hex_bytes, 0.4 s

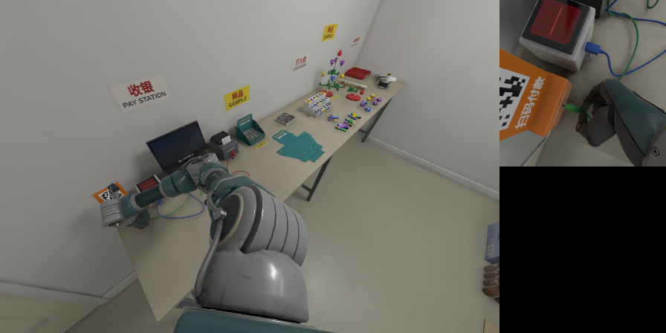R -499 694 309, -67 74 -7, 59 58 56, 0, tips 17 40 106, 19 55 108, 7 45 63, -10 41 57, -21 41 52. Base. Head -83 48. Camera 1544, 0 74 67, 100 0 0

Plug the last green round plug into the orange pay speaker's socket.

83B7EC817800800800FE780E84C7CD8107BC7CF8008008008058167FB7F98107EF800800800800800
